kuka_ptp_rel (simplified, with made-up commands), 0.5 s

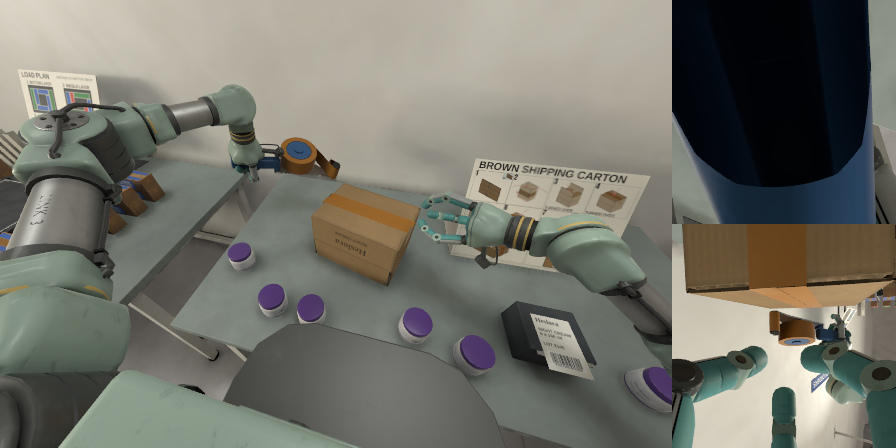R joints 46 50 -41 122 91 -51 -50, 515 -91 245, 46 82 -34, -66 57 49, 28, tips 0 -22 147, 19 11 147, -19 11 146. L joints 103 46 -106 72 115 -100 103, 620 425 190, 17 22 -96, -66 -70 -28, 27, tips 0 1 136, -34 21 69, 21 12 88. Torso joints 314. Base. Head 14 45. Camera 105 21 591, 68 17 -71, 25 -97 0

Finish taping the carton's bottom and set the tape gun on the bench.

R: PTP_REL {A1 -3.67, A2 -0.09, A3 0.29, A4 -14.93, A5 31.81, A6 -8.06, A7 -3.91}
R: GRIP(28.3)
L: PTP_REL {A1 -8.63, A2 -8.95, A3 -3.80, A4 -14.53, A5 13.79, A6 -6.47, A7 8.86}
L: GRIP(12.0)
L: SET_thumb({thumb_x 0.0, thumb_y -1.1, thumb_z -0.6})
